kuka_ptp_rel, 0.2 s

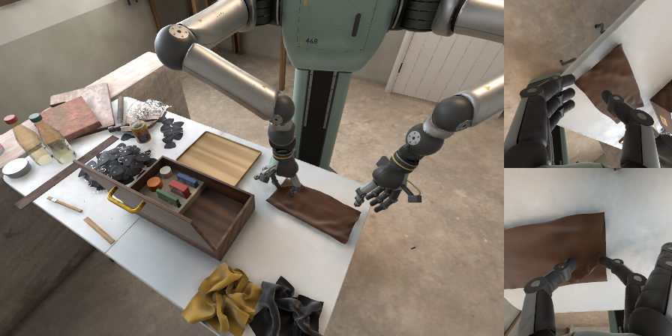R joints 93 25 -117 113 -60 -10 -67, 432 -78 25, 4 8 -100, -46 -88 -9, 34, tips 0 -26 145, 23 102 129, 0 25 147, -23 103 129. L joints 99 52 -120 121 -46 -8 -89, 473 165 73, 17 -31 -94, 44 -83 35, 40, tips 0 30 145, 23 -28 147, 0 -28 147, -23 -28 147. Torso joints 680. Base. Camera 978 -32 729, -65 -18 -74, -22 97 -4

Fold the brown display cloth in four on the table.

R: PTP_REL {A1 -0.24, A2 -0.17, A3 -0.08, A4 -0.36, A5 0.15, A6 -0.09, A7 -0.19}
R: GRIP(34.3)
L: GRIP(40.3)
